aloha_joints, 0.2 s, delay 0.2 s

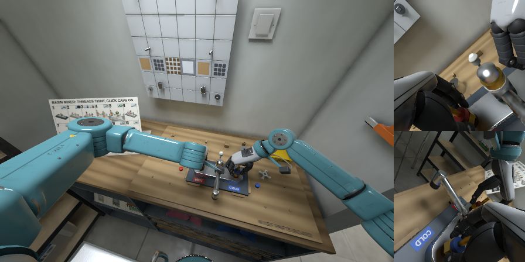R joints 60 29 -60 87 85 -73 -51, 469 -73 82, -1 -1 -100, -11 99 -1, 21, tips 15 28 124, 25 65 126, 5 64 125. L joints 78 29 -97 114 32 -85 96, 469 79 83, 0 0 -100, -100 -7 0, 22, tips 15 -27 125, 24 -64 125, 7 -65 126. Torso joints 316. Base. Camera 146 20 578, 72 18 -67, 24 -97 0
[1.367, 0.500, -1.686, 1.988, 0.553, -1.489, 1.667, 0.23, 0.015, -0.027, 0.125, 0.024, -0.064, 0.125, 0.007, -0.065, 0.126, 1.044, 0.499, -1.050, 1.518, 1.490, -1.277, -0.892, 0.22, 0.015, 0.028, 0.124, 0.025, 0.065, 0.126, 0.005, 0.064, 0.125, 0.316, 0.000, 0.000, 0.000]

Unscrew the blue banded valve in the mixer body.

[1.529, 0.683, -1.845, 1.941, 0.832, -0.769, 0.828, 0.35, 0.015, -0.022, 0.124, 0.024, -0.070, 0.126, 0.007, -0.071, 0.126, 0.875, 0.589, -1.013, 1.909, 0.811, -1.165, 0.237, 0.36, 0.015, 0.023, 0.124, 0.024, 0.071, 0.126, 0.006, 0.072, 0.125, 0.316, 0.000, 0.000, 0.000]
